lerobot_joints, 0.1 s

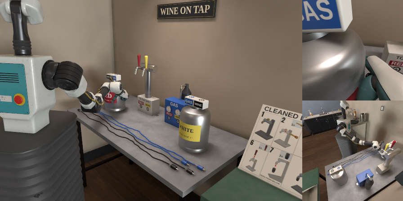R joints 49 -4 54 -6 -47 58, 756 -177 832, 41 49 -77, 76 -66 -1, 96, tips -1 -22 116, 19 114 120, 4 108 124, -10 41 62, -21 40 56. Torso joints 282. Base. Camera -805 -656 1363, 94 14 -32, 15 -99 1
{"j1.pos": 49.4, "j2.pos": -4.0, "j3.pos": 54.0, "j4.pos": -6.2, "j5.pos": -47.0, "j6.pos": 58.2, "grip.pos": 100, "thumb_x.pos": -1.4, "thumb_y.pos": -21.7, "thumb_z.pos": 116.4, "index_x.pos": 18.7, "index_y.pos": 114.1, "index_z.pos": 120.3, "middle_x.pos": 4.4, "middle_y.pos": 107.8, "middle_z.pos": 124.4, "ring_x.pos": -9.8, "ring_y.pos": 40.9, "ring_z.pos": 61.8, "little_x.pos": -21.5, "little_y.pos": 39.5, "little_z.pos": 56.0, "t1.pos": 282.0, "forward.pos": 0.0, "left.pos": 0.0, "turn_left.pos": 0.0}

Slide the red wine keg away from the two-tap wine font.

{"j1.pos": 58.2, "j2.pos": -7.6, "j3.pos": 35.9, "j4.pos": -13.7, "j5.pos": -38.0, "j6.pos": 65.4, "grip.pos": 100, "thumb_x.pos": 15.1, "thumb_y.pos": -4.1, "thumb_z.pos": 124.9, "index_x.pos": 23.2, "index_y.pos": 102.1, "index_z.pos": 125.3, "middle_x.pos": 5.8, "middle_y.pos": 100.6, "middle_z.pos": 125.3, "ring_x.pos": -9.9, "ring_y.pos": 41.4, "ring_z.pos": 62.1, "little_x.pos": -20.6, "little_y.pos": 40.3, "little_z.pos": 55.3, "t1.pos": 282.0, "forward.pos": 0.1, "left.pos": 0.2, "turn_left.pos": 0.0}
